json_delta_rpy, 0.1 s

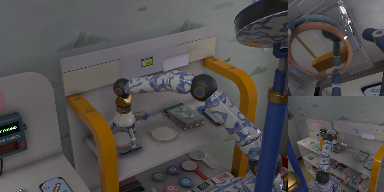R 547 290 50, 1 0 -100, -52 85 -1, 117, tips 0 -76 146, 47 27 148, -60 36 146. Base. Camera -607 900 950, 75 -46 -47, -53 -85 -2

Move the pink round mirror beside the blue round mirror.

{"arm": {"grip": 0.73, "thumb": {"thumb_x": -1.0, "thumb_y": -2.1, "thumb_z": 0.0}, "index": {"index_x": -5.0, "index_y": -3.1, "index_z": 0.1}, "middle": {"middle_x": -2.2, "middle_y": 3.7, "middle_z": -0.1}}}
